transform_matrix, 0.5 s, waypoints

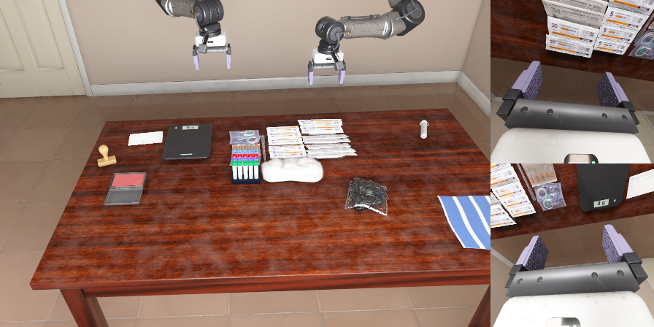R 464 -365 304, 0 0 -100, 0 -100 0, 94. L 446 20 223, 0 0 -100, 0 -100 0, 94. Base. Camera 1776 -252 890, -79 -1 -61, 1 100 -4
right matrix: 1.000 0.000 -0.001 0.464 0.000 -1.000 -0.002 -0.365 -0.001 0.002 -1.000 0.304; gripper: 0.094
left matrix: 1.000 0.001 -0.002 0.446 0.001 -1.000 0.000 0.020 -0.002 0.000 -1.000 0.223; gripper: 0.094
base: 0.000 0.000 0.000

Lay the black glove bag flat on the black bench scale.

right matrix: 1.000 0.000 0.000 0.466 0.000 -1.000 -0.001 -0.364 0.000 0.001 -1.000 0.305
left matrix: 1.000 0.001 0.000 0.448 0.001 -1.000 0.000 0.021 0.000 0.000 -1.000 0.224
base: 0.079 0.000 0.198
